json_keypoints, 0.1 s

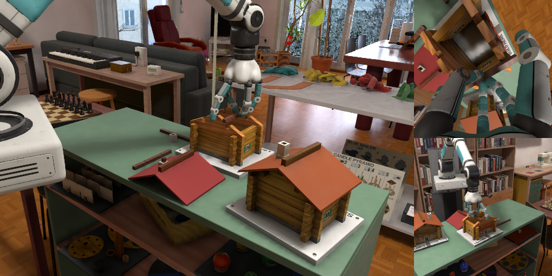R 665 64 152, 0 0 -100, 36 -93 0, 7, tips 0 -12 146, 89 -29 145, 7 9 146, -7 9 146, -89 -29 145. Base. Camera 87 -694 470, 49 78 -39, 85 -52 3
{"arm": {"points": [664.7, 63.2, 271.7, 659.9, 76.5, 151.7, 669.7, 50.8, 151.6], "thumb": [0.0, -12.2, 146.2], "index": [89.1, -29.2, 144.8], "middle": [7.0, 9.4, 145.7], "ring": [-6.5, 9.2, 145.6], "little": [-88.8, -29.4, 144.7]}, "base": [0.0, 0.0, 0.000]}

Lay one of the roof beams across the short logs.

{"arm": {"points": [665.4, 62.5, 268.2, 662.1, 73.2, 148.3, 669.3, 54.5, 148.1], "thumb": [0.0, 3.9, 136.1], "index": [88.7, -29.2, 144.9], "middle": [4.9, -2.5, 139.7], "ring": [-4.4, -3.7, 138.6], "little": [-88.9, -29.5, 144.6]}, "base": [0.0, -0.1, 0.000]}
